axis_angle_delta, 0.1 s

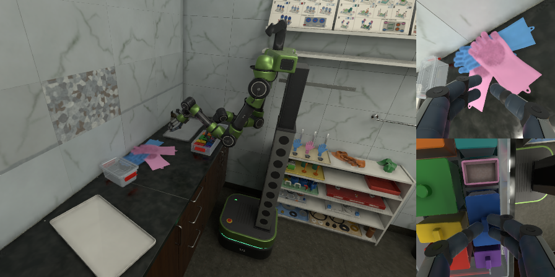R 389 43 69, -3 2 -100, -100 2 3, 5, tips 0 -12 144, 12 10 146, -12 10 147. L 626 224 196, 61 28 -74, -26 -81 -52, 12, tips 0 15 145, 12 -14 147, -12 -14 146. Base. Camera -10 1477 866, 25 -85 -46, -95 -31 6

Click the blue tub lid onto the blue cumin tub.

right position: 0.0 0.0 -0.7; rotation: -0.21 0.97 0.13 0.3; gripper: 0.0; thumb: 0.0 0.6 -0.2; index: 0.0 -0.6 -0.2; middle: 0.0 -0.6 -0.2
left position: 0.1 0.0 0.0; thumb: 0.0 0.0 0.0; index: 0.0 0.0 0.0; middle: 0.0 0.0 0.0
base: 0.0 0.0 0.0
